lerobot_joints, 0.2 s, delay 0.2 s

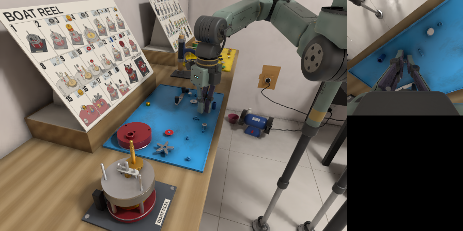R joints 88 103 -86 140 -79 82 100, 522 -87 32, 0 0 -100, 74 67 0, 8. Torso joints 618. Camera 586 512 387, 5 -84 -55, -100 -6 1
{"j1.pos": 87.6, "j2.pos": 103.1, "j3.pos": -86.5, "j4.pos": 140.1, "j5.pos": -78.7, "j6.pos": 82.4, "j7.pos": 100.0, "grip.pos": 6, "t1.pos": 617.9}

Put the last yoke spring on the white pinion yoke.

{"j1.pos": 87.8, "j2.pos": 104.0, "j3.pos": -84.2, "j4.pos": 139.7, "j5.pos": -76.4, "j6.pos": 83.2, "j7.pos": 99.7, "grip.pos": 0, "t1.pos": 618.0}
